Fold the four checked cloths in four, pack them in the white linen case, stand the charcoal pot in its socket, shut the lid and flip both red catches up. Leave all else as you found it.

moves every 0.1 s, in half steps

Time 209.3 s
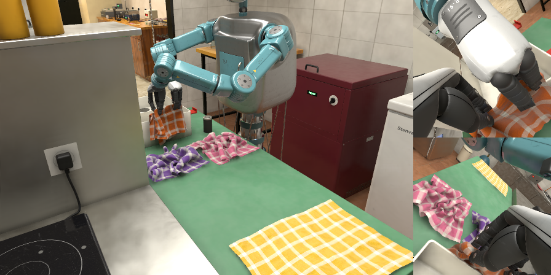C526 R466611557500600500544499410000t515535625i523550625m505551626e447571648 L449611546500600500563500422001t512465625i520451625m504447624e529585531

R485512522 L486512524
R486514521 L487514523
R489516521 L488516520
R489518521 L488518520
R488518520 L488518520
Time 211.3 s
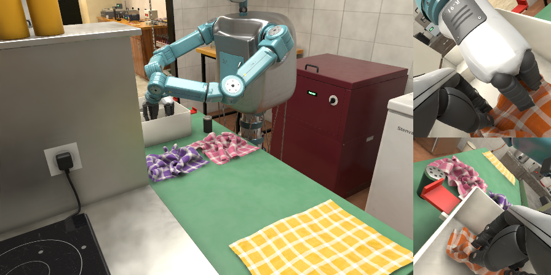C526 R455632575500600500544499410000t515535625i523550625m505551626e443582666 L439632564500600500563500422001t512465625i520451625m504447624e521592544

R500500500
hold
hold
R496510508 L496510508
R491520515501500502500 L491520515
R489524519 L489524519
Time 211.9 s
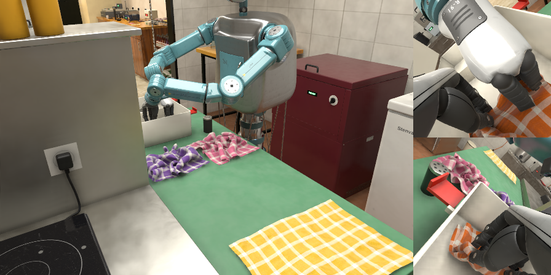C526 R454635576500600500544500410000t515535625i523550625m505551626e443583668 L437635566500600500563500422001t512465625i520451625m504447624e521593545

R489522519 L491522517
R489520519 L489520519501498502500
R489516519 L489516519
R488510520 L488512520
R486508521 L487508523
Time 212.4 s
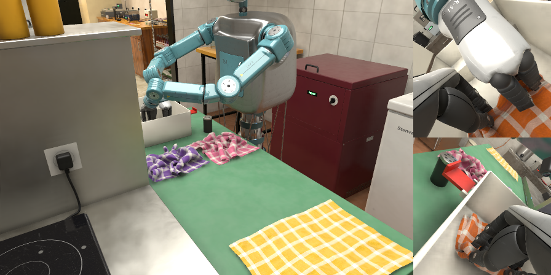C526 R451639582500600500544500410000t515535625i523550625m505551626e443585672 L434639571500600500564500423001t512465625i520451625m504447624e519594549

R486506521 L486506521
R486504521 L486504521
R487504523 L488504520500498500500
R487504523 L487504523
R486504524 L486504524
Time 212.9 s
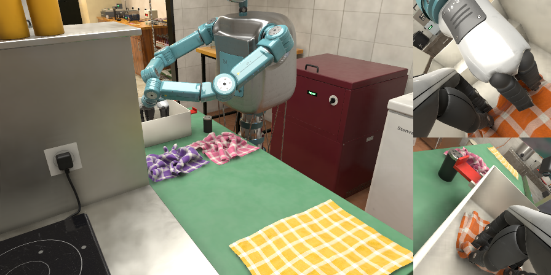C526 R447640587500600500544500410000t515535625i523550625m505551626e442586678 L431641577500600501564501423001t512465625i520451625m504447624e515593554

R486504524 L484504525e486488511
R486504524e495494519 L486504524500498500500e485484507
R486502524 L486502524e486482508
R484502525 L484500525e484480512
R485504527 L484502528e483482514
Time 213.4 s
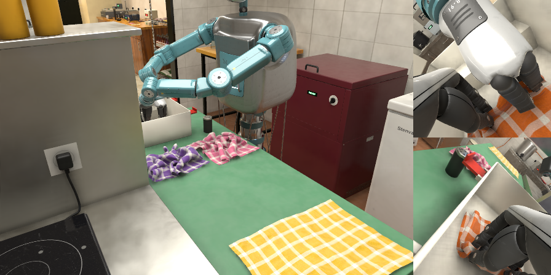C526 R444641594500600500544500410000t515535625i523550625m505551626e441585684 L427641584500600500565500424001t512465625i520451625m504447624e511588557

R483502526 L483502526500498500500e482482516
R483500526 L484502528e482480519
R484500528 L484500528e482478522
R485502527 L485500527e483480524
R490500516 L490500516
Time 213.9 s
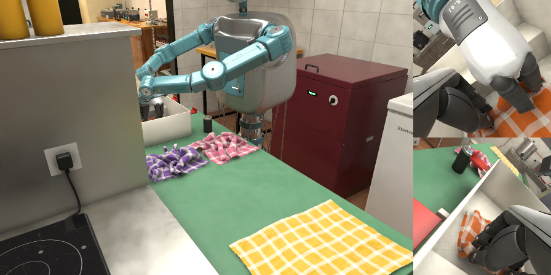C526 R439642601500600500544500410000t515535625i523550625m505551626e441584690 L423642591500600500566500424001t512465625i520451625m504447624e506583562

R497500505 L497500505500498500500
hold
hold
hold
R498500501t502521492i497488495m500494496 Lt505477492i500512495m500503499
Rt501509497i498500499m499504499 L498502501t504490496i501500499m500496500
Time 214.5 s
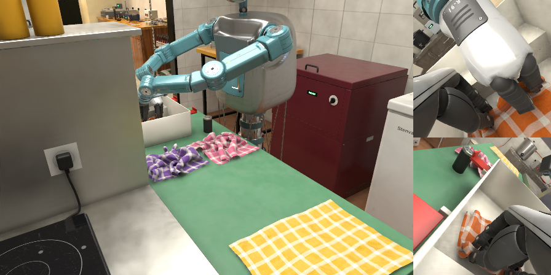C526 R439642601500600500544500410001t515535625i522550626m504551625e441584690 L423642591500600500566500425001t513465625i520451625m504447624e506583563

Rt501495499i500514501m499515500 Lt503505499i501486501m500487501
R498502501t501489500i500517501m500513500 L498500501500502500500t502511499i500480500m500486500e497490500
Rt500486501i500519500m500514500 L498500501t502513500i500480499m500487501e496488498
Rt500492501i499509499m500507500 Lt500508500i500489499m500488501e496490501
Rt500497500i500503499 Li500497500m500490501
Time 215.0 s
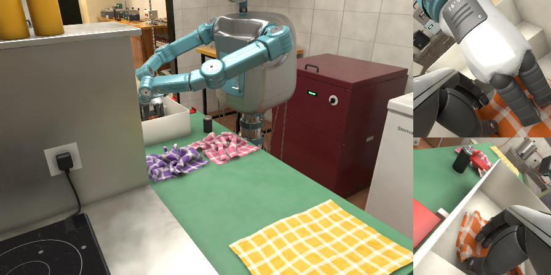C526 R439642601500600500544500410031t515524625i521570626m504569625e441584690 L422642591500600501566501425030t515476624i521430625m504431625e505581563

R498502501 L498500504m500492500
L498502504m500494500
Lm500496500
Lt500499500m500498501e496492501
Lm500499501
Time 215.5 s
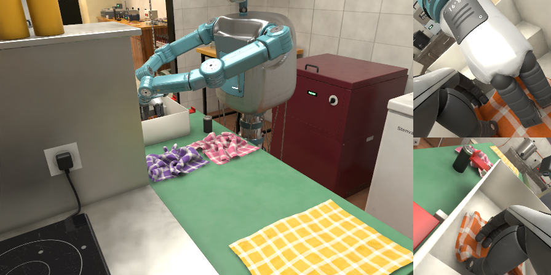C526 R439642602500600500544500410031t515524624i521570625m504569625e441585691 L422642591500600501566501425033t515476624i521430625m504426625e505580563

Lm500501501
R500500503 Lm500502500
Lm500502500
R500492500 L501492502m500502499
R500474497 L501476502m500502499
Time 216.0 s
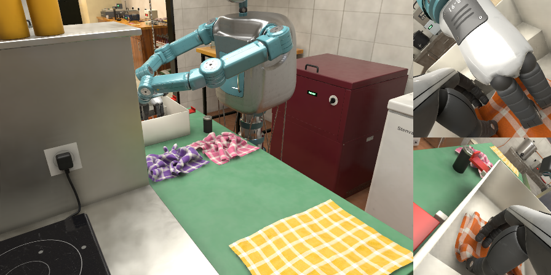C526 R439641602500600500544500410031t515524624i521570625m504569625e441584691 L422641592500600501566500425031t515476624i521430625m504429625e505580563

R500462497 L502462499497500500500m500502500e500474474
R502458499 L503458498t500498500i500502500m500501500e498466471
R502460499500502497500 L503460498t501494499i500505499m500502500e499468476
R502460499 L502462499t500501500i501500500m500501500
R502460496500500500500 L503460498i500498500
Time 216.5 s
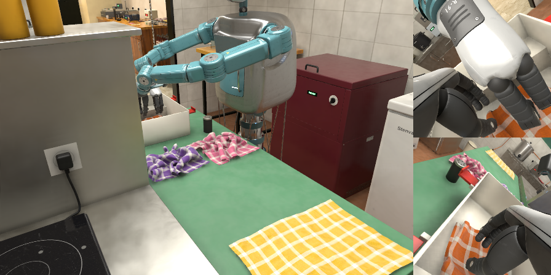C526 R439630601501600500544500410031t515524624i521570625m504569625e439580691 L423630591500600499566499425027t515473624i521432625m504431625e505573557

R503460495 L503460495
R503460495 L502460493
R505460493 L502460493
R505462493 L504460492
R507462492 L504460492
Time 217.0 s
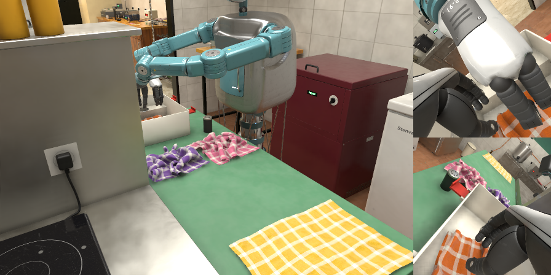C526 R440620600500600500544500410031t515524624i521570625m504569625e438576690 L423620589500600499566499425030t515476624i521431625m504431625e506568552

R508460491 L504462489
R510460490 L504460489
R510462490 L504460486
R510462490 L506462485
R510462487e493476488 L505462483
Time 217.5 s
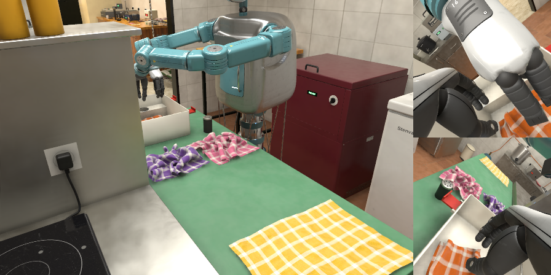C526 R443609597500600500544500410031t515524624i521570625m504569625e437572688 L425609586500600499566500425030t515476624i521431625m504431625e507563548

R512462486 L505462483e500474487
R510470490 L504470486
hold
hold
hold
hold
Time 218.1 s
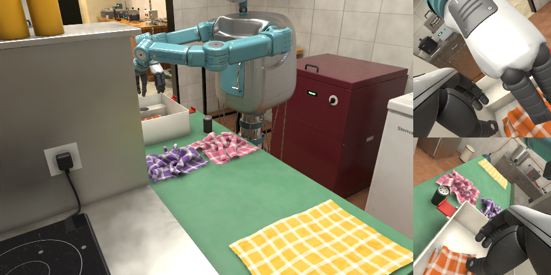C526 R444604595500600500544500410031t515524624i521570625m504569625e436568686 L425604584500600499566499425030t515476624i521431625m504431625e508560546

hold
R504494505500510500500 L514494479500490500500
R507488509500520500500 L529488459500480500500
R510486513500524500500 L536486449500476500500
R510486513500524500500 L536486449502476499500
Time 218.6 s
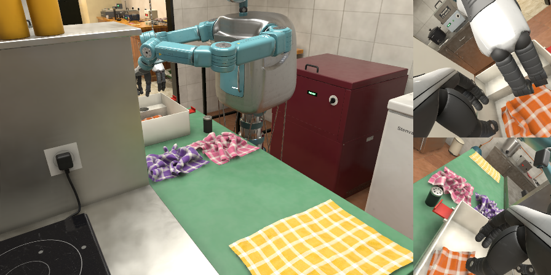C526 R446602597500600500531500405031t515524624i521570625m504569625e435567689 L431602576500600499575500434030t515476624i521431625m504431625e514559537

R508486514500522500500 L534488450502478499500
R508486514500522500500 L534486450500478500500e546484451
R510486513500524500500 L534486450500476500500
R510486513500524500500 L534486450500476500500
R510488513500524500500 L534488450500476500500
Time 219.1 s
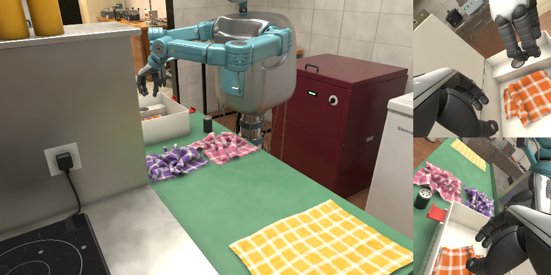C526 R448598601500600500510500401031t515524624i521570625m504569625e435565694 L440599563500600500588500452030t515476624i521431625m504431625e526556524

R508488514500524500500 L536486449500476500500
R510486515500522500500 L536486449502478499500
R510486513500522500500 L534486450500478497500
R510486513500524500500 L534486450499476498500e543484477
R509488511500522500500 L532488454500478500500e544484478
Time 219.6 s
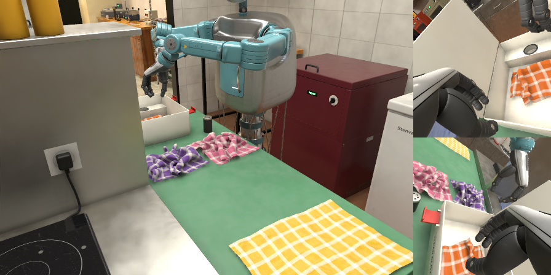C526 R451595604500600500488500401031t515524624i521570625m504569625e436563697 L450595549500600500596500472030t515476624i521431625m504431625e538553516

R506492508500514500500 L521492471500486500500
L507498489
hold
hold
hold
hold
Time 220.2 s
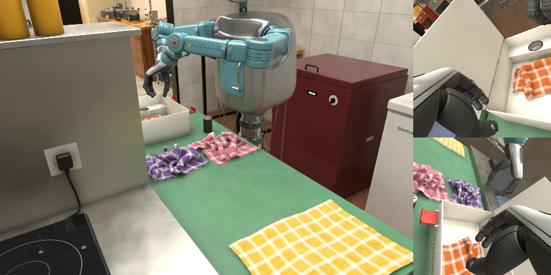C526 R451594605500600500484500401031t515524624i521570625m504569625e436562698 L452594547500600500597500476030t515476624i521431625m504431625e542552515

R493502498500492500500t500498500i500502500m500503500 L486502521500508500500t500503500i500497500m500497500
R488502494500484500500t500497500i500503500 L472502542500514500500
R484504492500480500500 L466504550500516500500
R485506494500480500500 L469506548500518500500
R487508493500480500500 L472508545501518502500
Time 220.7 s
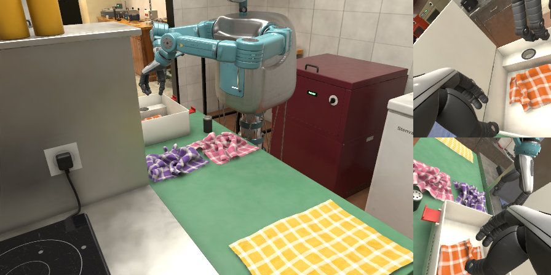C526 R449595604500600500497500400036t515521624i521572625m504572625e436563697 L445595556501600500594499465036t515478624i521428625m504428625e533553519

R487510493500480500500 L472510545501518502500
R488512494500480500500 L471512544500518500500
R488514494500480500500 L472514542500516500500
R488516494500480500500 L474514538500516500500
R489516496500480500500 L476516537501518502500e470506526
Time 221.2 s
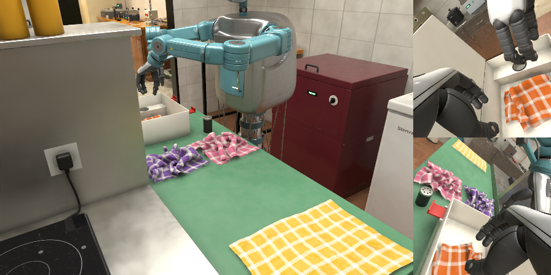C526 R445598602500600500516500401036t515521624i521573625m504572625e436565695 L438598567500600500587500450036t515479624i521428625m504428625e524556526

R490516497500480500500 L477518536501518502500
R492518496500480500500 L479518535500516500500
R492520496500480500500 L479518532500516500500
R492520496500482500500 L482520529500518500500
R493520498500482500500 L483522526500518500500
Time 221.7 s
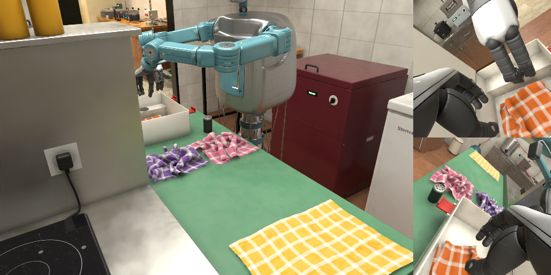C526 R443603601500600500534500406036t515521624i521573625m504572625e436568693 L432603576500600500578500437036t515479624i521428625m504428625e516559534

R493522498500480500500 L484522525500516500500
R494524499500482500500 L486522524500514503500
R494526499500488500500 L487524523500512503500
R496530501500492500500e502508496 L487530523500508500500
R496536501500492500500e502508496 L486536521500506500500
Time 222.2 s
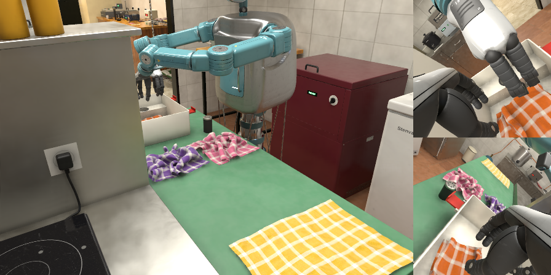C526 R442610601500600500546500411036t515521624i521573625m504572625e436571691 L429610582500600500570500428036t515479624i521428625m504428625e511563541

R494540499500492500500 L486540521500504500500
R496544498500494500500 L488546520500504500500
R497548500500494500500 L491548517500504500500
R497550502500494500500 L492550516500504500500
R498550501500494500500 L491548512500504500500
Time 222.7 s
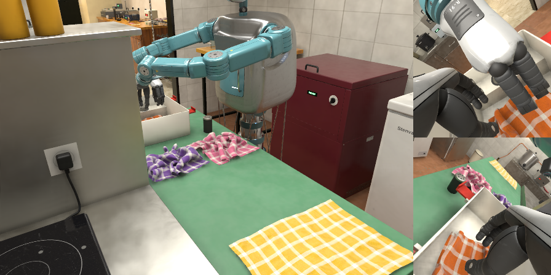C526 R440622601501600500552500415036t515521624i521573625m504572625e438576690 L426622588500600500566500425036t515479624i521428625m504428625e508569548

R497548500500494500500 L493548508500504500500
R500548500500494500500 L498548504500504500500
R500546500 L500546503
R500546500 L500546500
R500546500 L500546500
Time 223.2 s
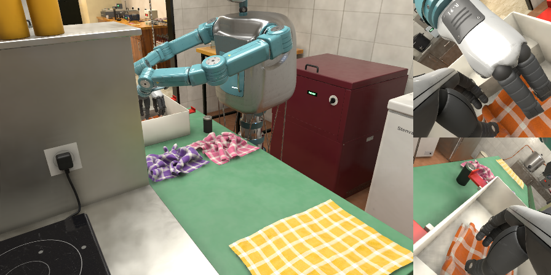C526 R440634601501600500555500417036t515521624i521573625m504572625e440582688 L425634589500600501565500424036t515479624i521428625m504428625e507576554

R500548500 L500548500
R500544500 L500544500
R500528500 L500528500
hold
hold
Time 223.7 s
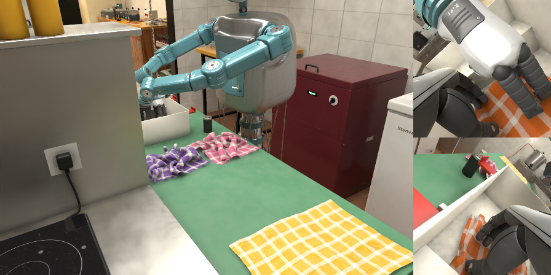C526 R440643601501600500555500416036t515521624i521573625m504572625e442586687 L425643589500600501565500424036t515479624i521428625m504428625e507580558

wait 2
R500500500 Lm500499500
R500502500 L500502500
R500504500 L500506500
R500506500 L500506500
R500506500 L500506500
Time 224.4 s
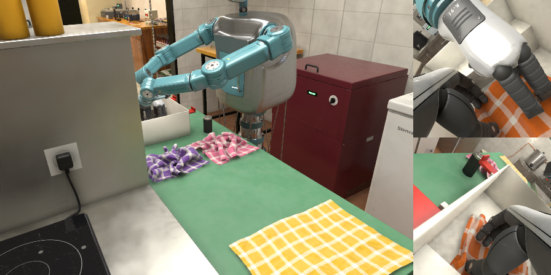C526 R440644601501600500555500416036t515521624i521573625m504572625e442586687 L425643589500600501565500424036t515479624i521428625m504428625e507580559

R500506500
R500506500
R500506500 L500506500
R500506500 Lm500499501
Rt500501500
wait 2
Rt500504500i500497500m500497500 Lt500498500i500503500m500502501
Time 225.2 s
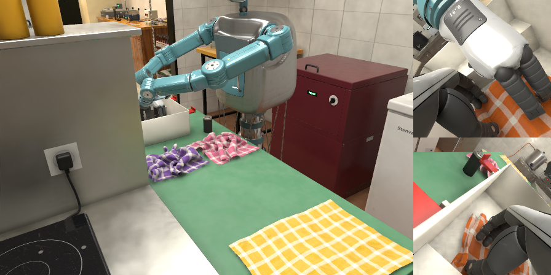C526 R440645601500600500555500416037t515521624i521572625m504572625e442586687 L425644589500600501565501424036t515479624i521428625m504428625e507580559

Rt500505500i500495500m500495500 Lt500496500i500504500m500504500
Rt500505500i500495500m500495500 Li500504500m500504500
Rt500505500i500495500m500495500 Lt500497500i500505500m500504500
Rt500505500i500495500m500495500 Lt500497500i500504500m500504500
Rt500505500i500495500m500495500 L502506499t500497500i500505500
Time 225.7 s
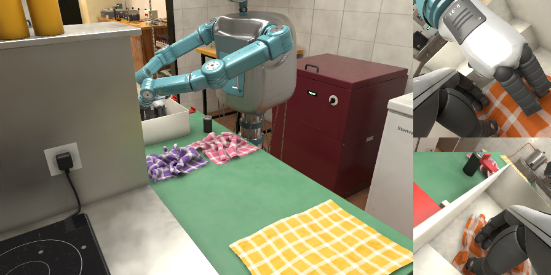C526 R440644601500600500555500416026t515525625i521566626m504565625e442586687 L425644589500600501565501424025t515474624i521434625m504434625e507580559

Rt500506500i500494500m500495500 Lt500497500i500505500m500504501
Rt500506500i500494500m500495500 Lt500496500i500505500
Rt500507500i500494500m500494500 Li500505500m500504500
Rt500507500i500493500m500494500 Lt500496500i500505500m500505500
Rt501503499i500493499m500494499 Lt500496500i500505500
